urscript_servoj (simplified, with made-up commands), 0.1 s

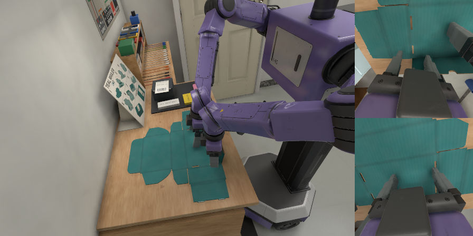R joints 120 -13 36 89 -47 -43 90, 495 28 17, 22 -1 -98, -5 -100 0, 94. L joints 116 41 46 114 -62 -70 65, 446 176 47, 1 0 -100, -30 -95 0, 59. Torso joints 772. Base. Camera 552 579 642, 0 -74 -67, -98 13 -15
right: servoj([2.1020, -0.2208, 0.6216, 1.5534, -0.8144, -0.7483, 1.5629])
right: rq_move(1)
left: servoj([2.0266, 0.7136, 0.8056, 1.9848, -1.0795, -1.2132, 1.1281])
left: rq_move(94)
set_torso([0.772])
set_base([0.000, 0.000, 0.0000])

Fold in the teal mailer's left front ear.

right: servoj([2.0703, -0.2378, 0.6080, 1.5328, -0.8210, -0.7471, 1.5575])
right: rq_move(0)
left: servoj([2.0423, 0.7177, 0.7886, 2.0169, -1.0863, -1.1956, 1.2277])
set_base([0.000, 0.000, 0.0001])
